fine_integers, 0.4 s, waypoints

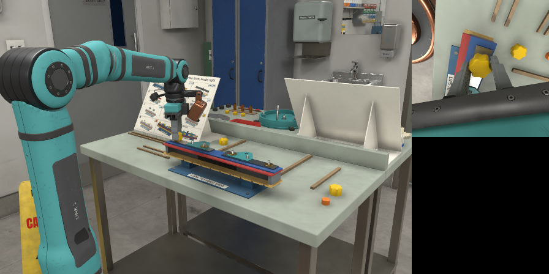R 575 25 108, 0 0 -100, 96 27 0, 35. Base. Camera -461 -635 477, 85 44 -30, 46 -89 -3
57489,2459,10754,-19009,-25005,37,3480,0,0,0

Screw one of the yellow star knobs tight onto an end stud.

57459,2386,10839,-29010,-12007,38,0,-7,-12,1
